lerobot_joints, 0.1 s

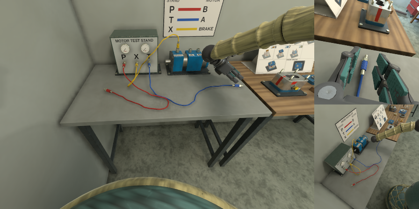R joints 126 11 34 84 92 89 132, 888 -240 920, 18 -80 -57, -98 -22 -1, 38. Torso joints 469. Camera 129 23 1322, 69 20 -70, 29 -96 0
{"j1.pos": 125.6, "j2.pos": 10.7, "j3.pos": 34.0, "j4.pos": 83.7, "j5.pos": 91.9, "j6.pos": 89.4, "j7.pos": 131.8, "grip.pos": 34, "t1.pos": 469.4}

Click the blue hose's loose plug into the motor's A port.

{"j1.pos": 124.6, "j2.pos": 11.0, "j3.pos": 33.4, "j4.pos": 84.0, "j5.pos": 91.4, "j6.pos": 88.8, "j7.pos": 132.9, "grip.pos": 29, "t1.pos": 469.4}
